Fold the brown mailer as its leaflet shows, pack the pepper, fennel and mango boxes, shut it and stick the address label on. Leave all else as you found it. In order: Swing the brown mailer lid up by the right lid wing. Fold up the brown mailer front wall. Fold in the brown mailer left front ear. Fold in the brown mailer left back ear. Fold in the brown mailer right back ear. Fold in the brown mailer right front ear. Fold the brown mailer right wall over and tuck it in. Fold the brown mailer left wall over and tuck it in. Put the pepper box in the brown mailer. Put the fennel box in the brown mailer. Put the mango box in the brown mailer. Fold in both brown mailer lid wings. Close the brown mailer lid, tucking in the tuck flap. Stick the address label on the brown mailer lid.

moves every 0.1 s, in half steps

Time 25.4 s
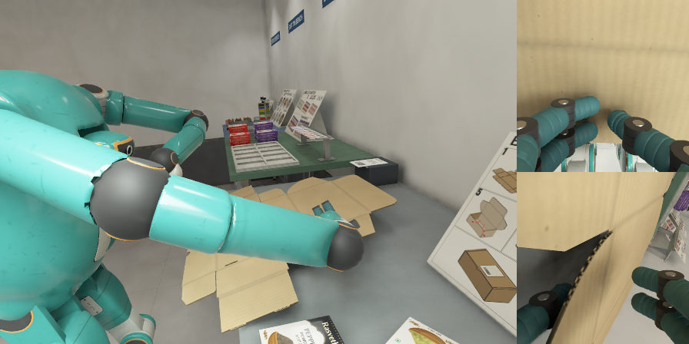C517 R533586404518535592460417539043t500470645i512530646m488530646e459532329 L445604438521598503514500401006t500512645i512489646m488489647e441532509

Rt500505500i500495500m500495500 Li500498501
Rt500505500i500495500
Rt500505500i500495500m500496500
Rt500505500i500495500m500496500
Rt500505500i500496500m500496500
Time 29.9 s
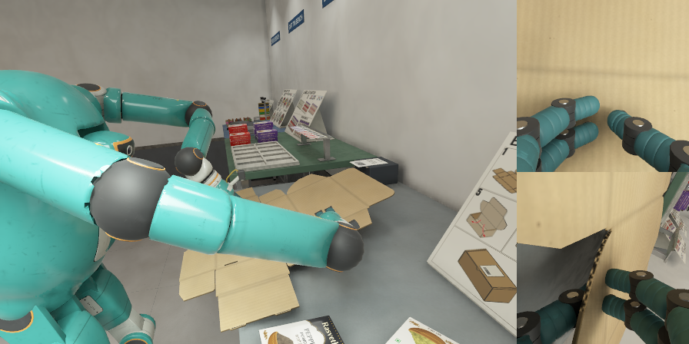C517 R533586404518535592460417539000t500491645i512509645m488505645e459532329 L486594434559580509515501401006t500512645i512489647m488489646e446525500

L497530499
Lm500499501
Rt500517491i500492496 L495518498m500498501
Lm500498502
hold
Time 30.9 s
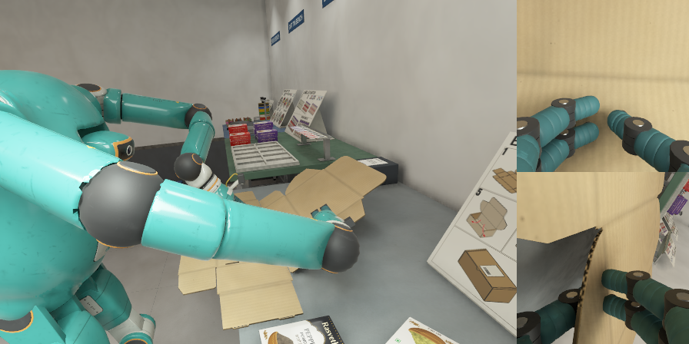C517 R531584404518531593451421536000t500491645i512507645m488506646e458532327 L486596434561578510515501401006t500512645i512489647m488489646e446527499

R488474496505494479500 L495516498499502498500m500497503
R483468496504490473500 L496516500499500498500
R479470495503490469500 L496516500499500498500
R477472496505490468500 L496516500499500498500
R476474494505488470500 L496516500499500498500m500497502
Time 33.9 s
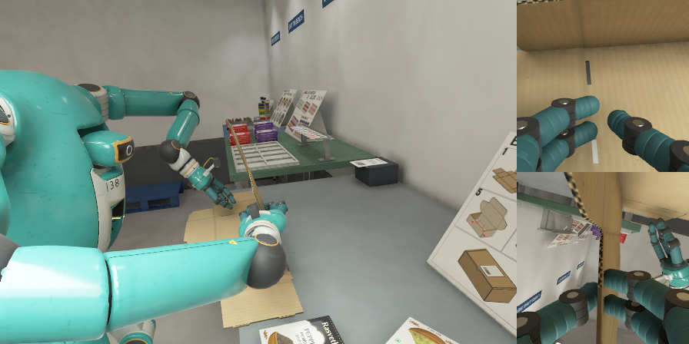C517 R494568398502510599405530499000t500492644i512507645m488506645e434537300 L467591464563577500499500400006t500512645i512489647m488489647e431516530

R494518500499498496500 L479494594500514517500
R492520501499498496500 L488488595502514521500
R487522499499496492500 L494484595502512523500
R480526499500494485500 L497484596502512523500e420426542
R478528498502494482500 L497482589502512521500e427436529
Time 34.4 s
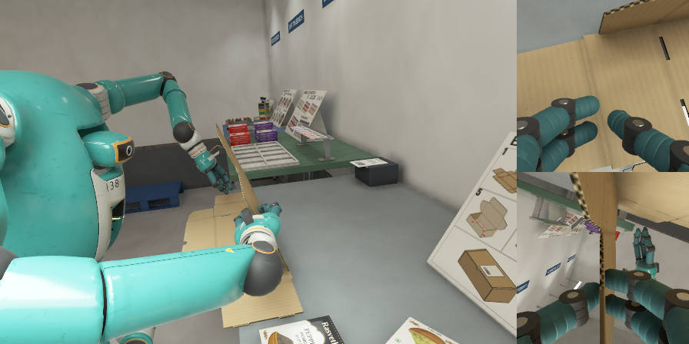C517 R490570397499507600409541496000t500492644i512507645m488506645e433539300 L463587490547588494487501401006t500512645i512489647m488489647e409496548

R478530498501492480500 L495482579502514516500e433448522
R478532500501492480500 L487488555499520509500
R480532499501492480500 L480494531498526501500
R481530497501494480500 L474498517499528496500
R481528497499492481500 L472498511498528494500
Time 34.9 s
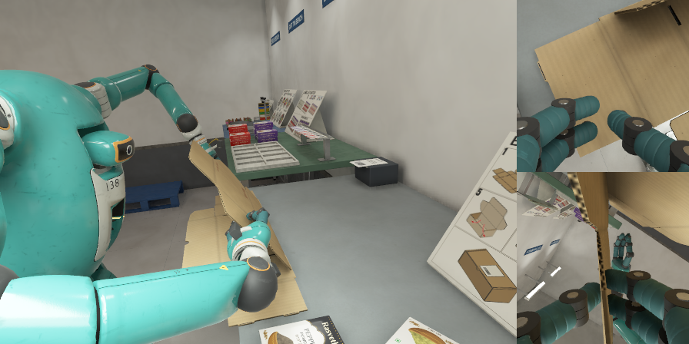C517 R484574397492504600420560491000t500492644i512507645m488507646e430544300 L457584501542589484466499406006t500512645i512489647m488489647e392488553

R481530497496490480500m500487494 L469500510497528493500
R484530498496488480500 L469500510495530493500
R486530497495488481500 L471500509496530495500
R486526497492486480500 L471500509498530494500
R487526499489484478500 L469500508498530494500
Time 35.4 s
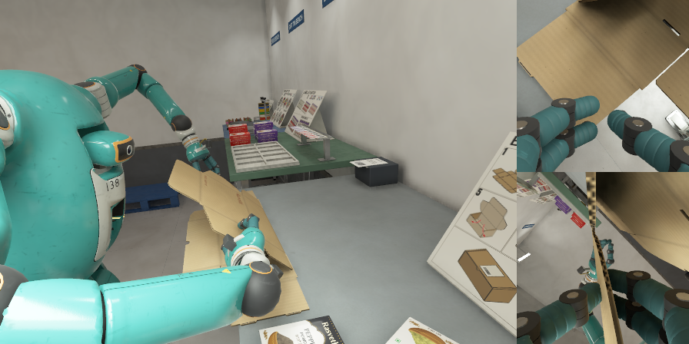C517 R479579396482510598437575480000t500492644i512507645m488507646e430546302 L449584503541586470441499419006t500512645i512489647m488489647e380486555

R487528499490486480500 L472498507497528493500
R490524497494492490500m500485493 L484500504498518494500
R496516500495496498500
hold
R497512499
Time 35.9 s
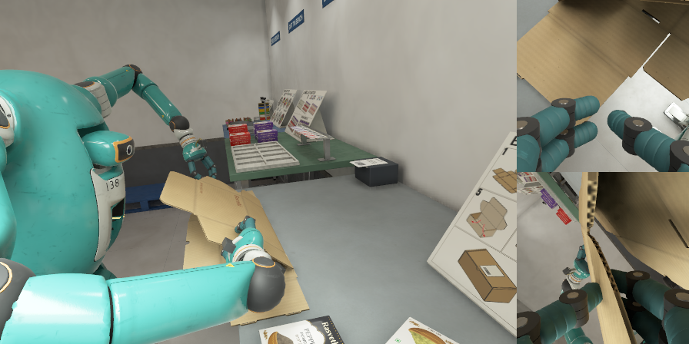C517 R478581396477515596445579475000t500492644i512507645m488507647e432545302 L446584504540585465433500426006t500512645i512489647m488489647e375486556

hold
hold
Ri500494498m500484492
hold
Le496508501
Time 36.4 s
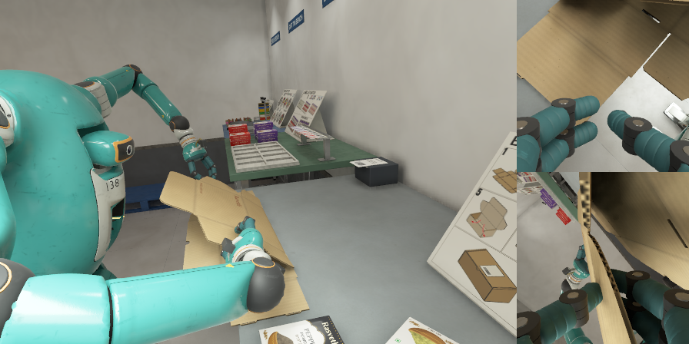C517 R478581396477515596445579475000t500492644i512507645m488507647e432545302 L446584504540585465433500426006t500512645i512489647m488489647e375486556

hold
Le491510506
L502498499500500500500
L498502501e496510501
Le496512501
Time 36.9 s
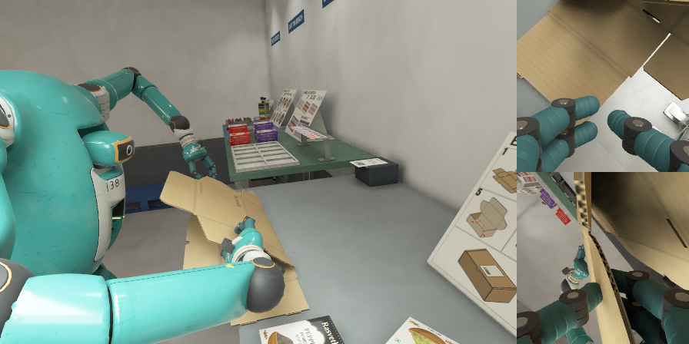C517 R478581396477515596444579474000t500492644i512507645m488507647e432545302 L446584504539585465433500426006t500512645i512489647m488489647e373488556

hold
Le491506504
hold
hold
Rt500516492i500494497m500483491 Le498514501
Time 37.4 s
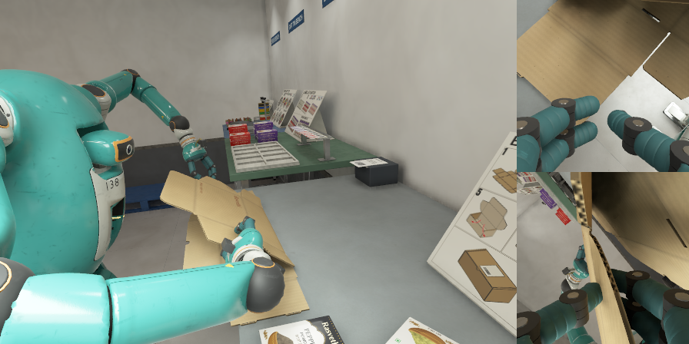C517 R478581396477515596444579474000t500492644i512507645m488507647e432545303 L446584504540585465433500426006t500512645i512489647m488489647e372490557

hold
hold
Le492510501
hold
Le492514501
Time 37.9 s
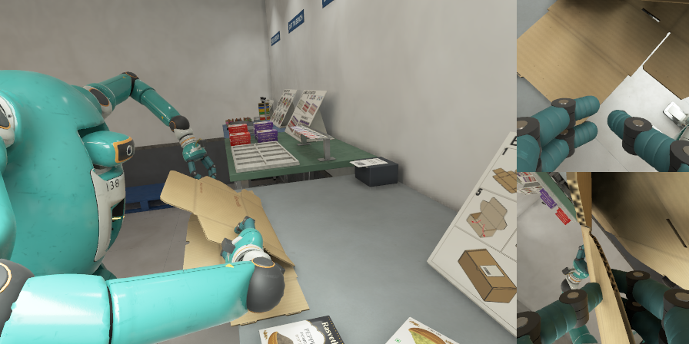C517 R478581396477515596445579474000t500492644i512507645m488507646e432545302 L446584504539585465433500426006t500512645i512489647m488489647e370493557

hold
L500502500e490512502
Le490518502
hold
Le492514501
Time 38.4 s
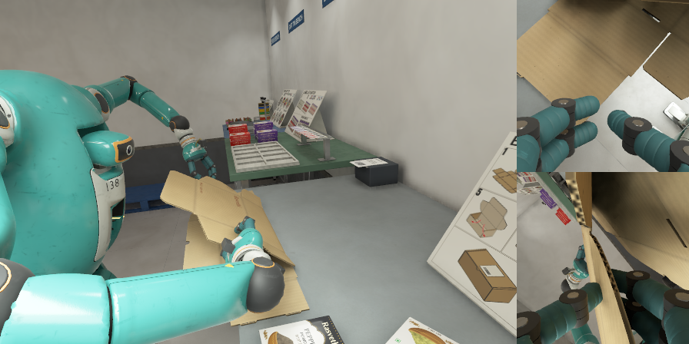C517 R478581396477515596445579474000t500492644i512507645m488507646e432545302 L446584504539585465433500426006t500512645i512489647m488489647e368496558

Re501500504 Le486524503
Re503500501 Le484528504
Le484532504
Le484536504
Le478544504
